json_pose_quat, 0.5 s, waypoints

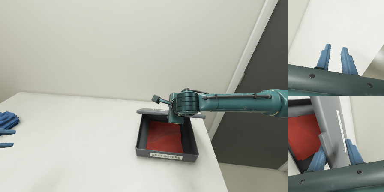R 517 -218 1069, 67 -9 -74, 70 -25 67, 42. L 419 316 1144, 51 -42 -75, -83 0 -56, 24. Base. Head -11 34. Camera 116 -17 1449, 81 -16 -57, -20 -98 0
{"right": {"position": [0.517, -0.218, 1.069], "rotation": [0.255, 0.746, 0.559, 0.258], "gripper": 0.042}, "left": {"position": [0.419, 0.316, 1.144], "rotation": [0.057, -0.618, 0.703, -0.347], "gripper": 0.024}, "base": [0.000, 0.000, 0.000], "head": [-0.201, 0.601]}

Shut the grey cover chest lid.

{"right": {"position": [0.495, -0.209, 1.039], "rotation": [0.274, 0.748, 0.551, 0.250]}, "head": [-0.203, 0.604]}
